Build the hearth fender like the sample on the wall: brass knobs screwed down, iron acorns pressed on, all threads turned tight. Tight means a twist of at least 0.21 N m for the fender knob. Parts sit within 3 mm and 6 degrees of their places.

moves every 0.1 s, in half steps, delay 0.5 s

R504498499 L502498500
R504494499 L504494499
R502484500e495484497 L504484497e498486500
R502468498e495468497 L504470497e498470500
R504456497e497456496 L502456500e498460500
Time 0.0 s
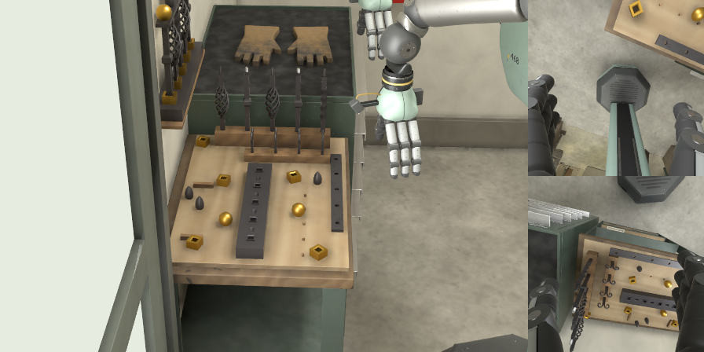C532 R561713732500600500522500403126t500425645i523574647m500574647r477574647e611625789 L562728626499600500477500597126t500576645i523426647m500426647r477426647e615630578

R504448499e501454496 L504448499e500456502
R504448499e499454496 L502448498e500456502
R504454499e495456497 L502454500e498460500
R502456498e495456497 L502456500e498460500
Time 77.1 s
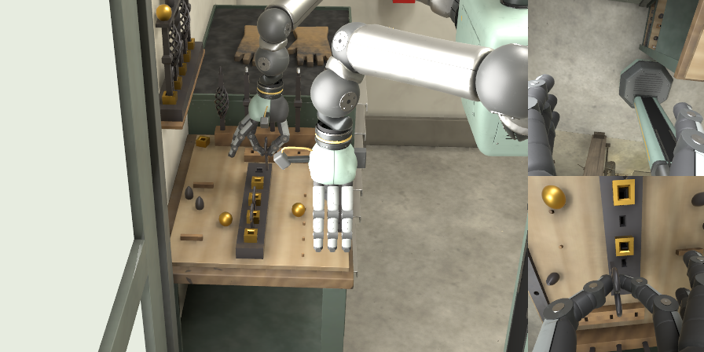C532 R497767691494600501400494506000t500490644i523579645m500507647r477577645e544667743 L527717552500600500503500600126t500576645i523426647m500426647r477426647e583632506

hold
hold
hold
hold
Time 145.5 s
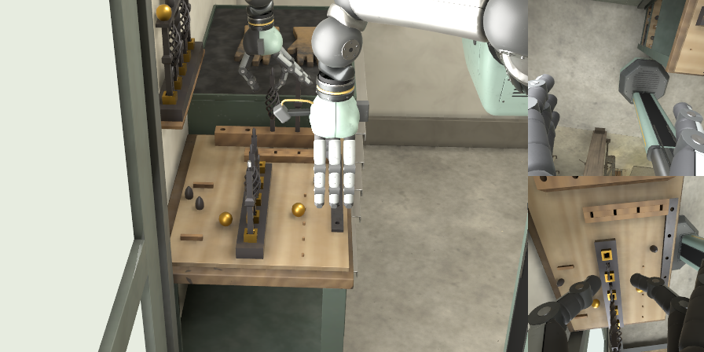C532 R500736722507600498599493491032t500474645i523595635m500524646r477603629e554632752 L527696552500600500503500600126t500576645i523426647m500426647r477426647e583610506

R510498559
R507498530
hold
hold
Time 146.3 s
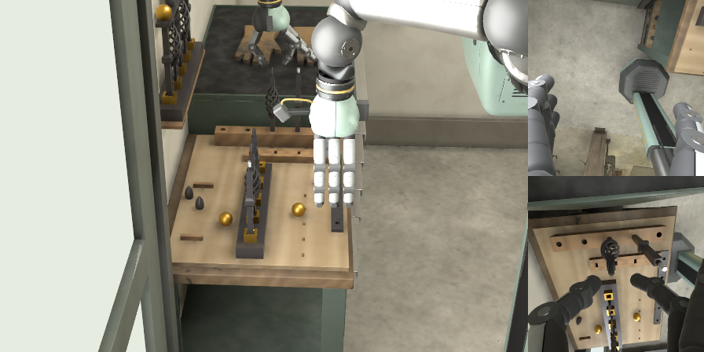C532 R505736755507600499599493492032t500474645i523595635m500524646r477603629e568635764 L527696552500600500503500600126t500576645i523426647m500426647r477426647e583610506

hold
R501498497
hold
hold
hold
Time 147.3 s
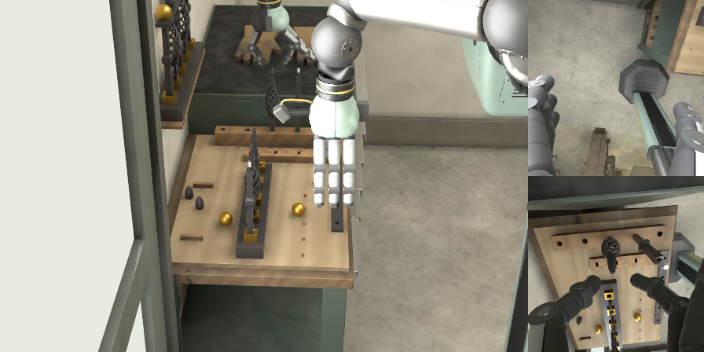C532 R505736754507600499599493492032t500474645i523595635m500524646r477603629e568635764 L527696552500600500503500600126t500576645i523426647m500426647r477426647e583610506

R502528499t500506500m500495500
R502518499t500506500m500494500e493522499
R502510499t500506500m500494500e496520500
Rt500506500m500494500
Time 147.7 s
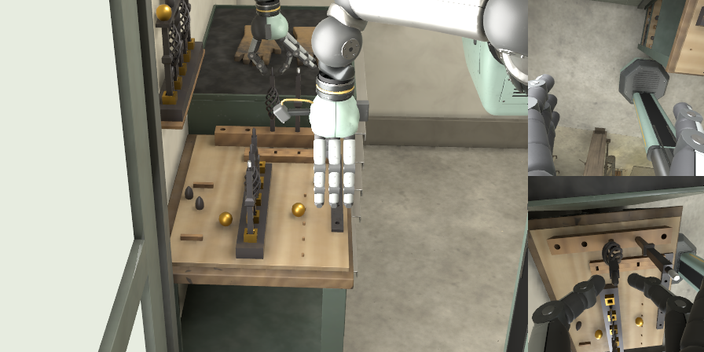C532 R504742755507600499599493492023t500479645i523600632m500520647r477603629e567638764 L527696552500600500503500600126t500576645i523426647m500426647r477426647e583610506

Rt500505498m500492497
Rt500514493i500499500m500478488r500497502
Rt500522487i500496503m500465478r500494505
Rt500525486i500494505m500463476r500494505
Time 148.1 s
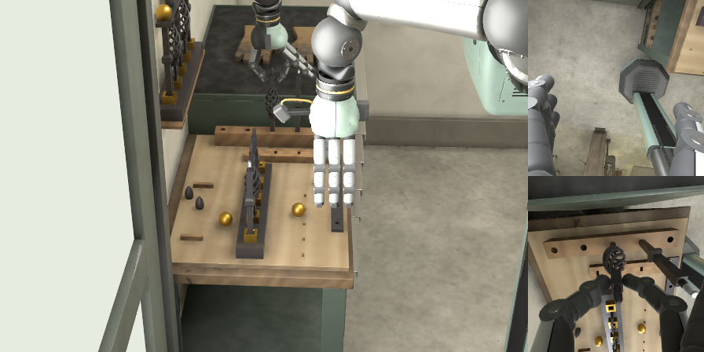C532 R504748755506600499600494492010t500486645i523600631m500513647r477603629e566643764 L527696552500600500503500600126t500576645i523426647m500426647r477426647e583610506

R502492499t500525486i500495504m500463476r500494505
R504474498i500497502r500494505
R504452498i500497502r500493505
R504438498r500494504
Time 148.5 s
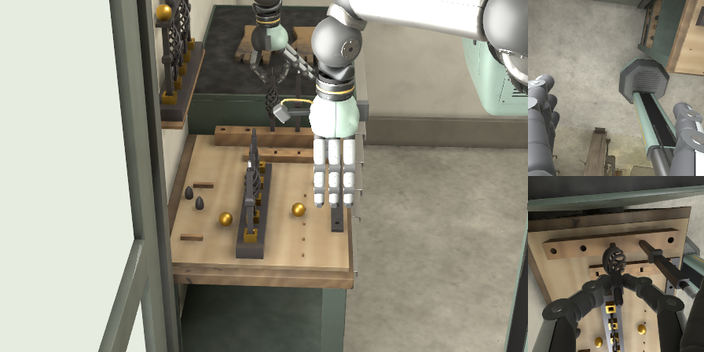C532 R504749755506600500600494492006t500488645i523598633m500512647r477600631e566643764 L527696552500600500503500600126t500576645i523426647m500426647r477426647e583610506

R502430495i500497502e505468498
R501432482i500497502r500496503e499466492
R499438463r500496502e490470487
R495450439e480474480
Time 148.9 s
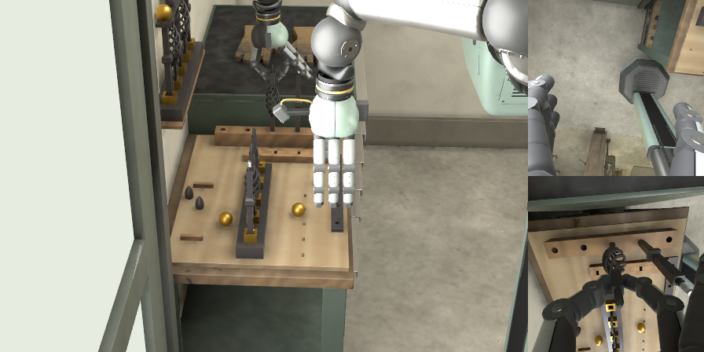C532 R504744755506600500600494492005t500489645i523590639m500512647r477592638e567642765 L526696552500600500503500600126t500576645i523426647m500426647r477426647e583610506

R491456419r500499500
R490464406r500497501
R491470404499500498500r500496502e463466460
R490474402497498499500e460464454
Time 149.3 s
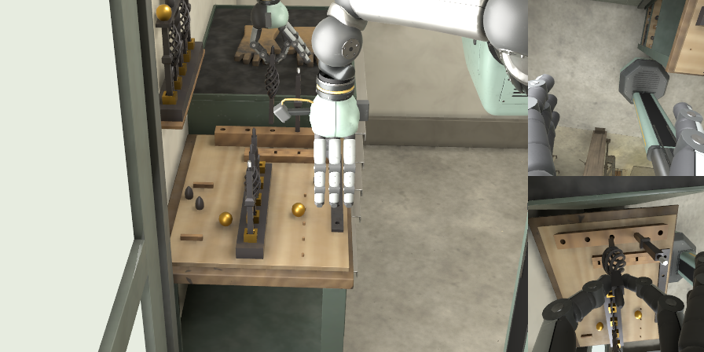C532 R504731751506600499600494492005t500489644i523588641m500512647r477587641e569635765 L527696552500600500503500600126t500576645i523426647m500426647r477426647e583610506

R489476404r500496502
R490478408
R492480412e461482451
R490484413e462480447
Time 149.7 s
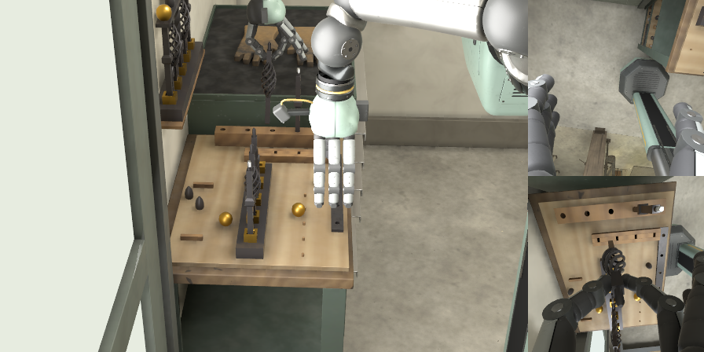C532 R501723732506600499600494492005t500489644i523587641m500512647r477583643e562629758 L527696552500600500503500600126t500576645i523426647m500426647r477426647e583610506

R491488414e462488447
R491498423500500500500e462498449
R493510433e464506452
R494522452502500499500
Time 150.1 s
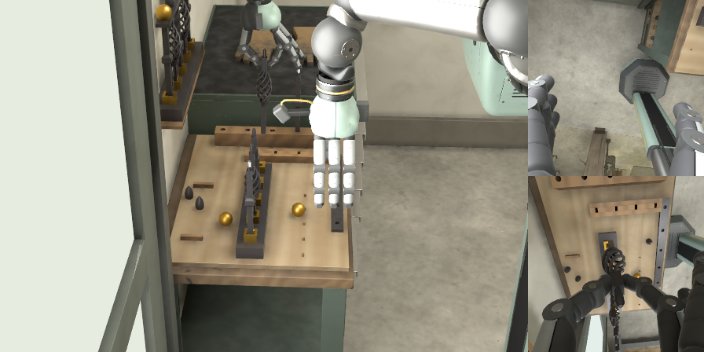C532 R498719714506600498600494493005t500489644i523587641m500512647r477579645e557626752 L527696552500600500503500600126t500576645i523426647m500426647r477426647e583610506

R496526471
R498520486
R502510495
hold
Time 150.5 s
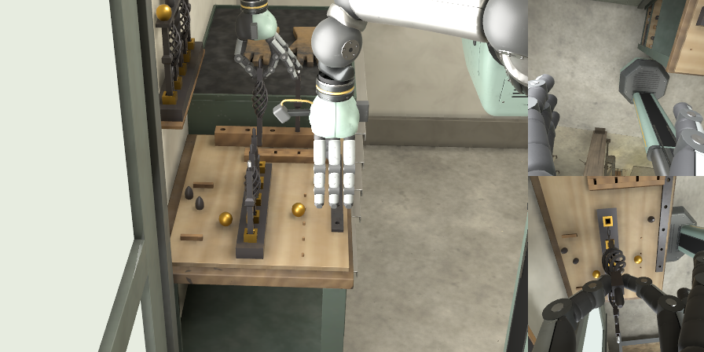C532 R495718696506600499600494493005t500489644i523587641m500512647r477579645e549623741 L527696552500600500503500600126t500576645i523426647m500426647r477426647e583610506

hold
R503498501
hold
hold
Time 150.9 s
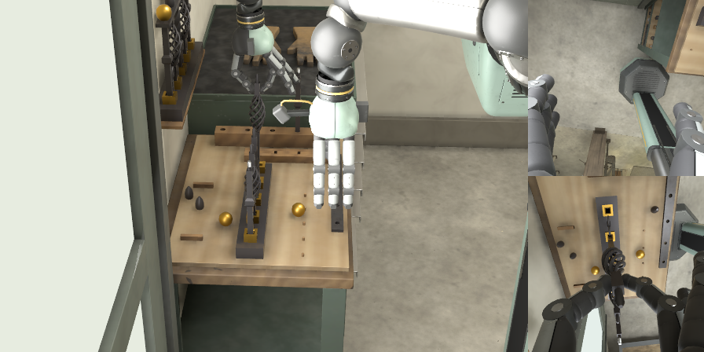C532 R494723690507600500600493493005t500489644i523587641m500512647r477579645e544626735 L526696552500600500503500600126t500576645i523426647m500426647r477426647e583610506

hold
R503498503
hold
hold
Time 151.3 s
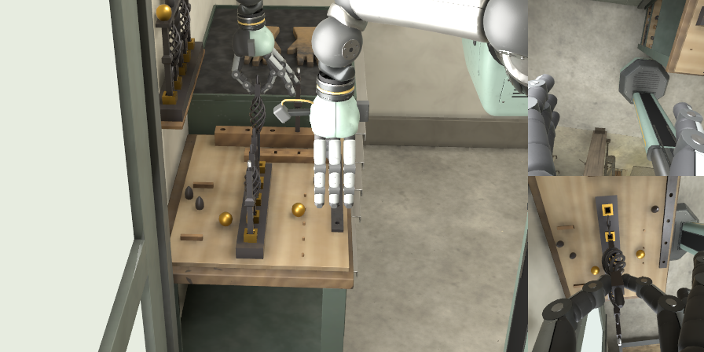C532 R494724690506600499600494493005t500489644i523587641m500512647r477579645e544626735 L527696552500600500503500600126t500576645i523426647m500426647r477426647e583610506

R505496502
hold
hold
R501514502
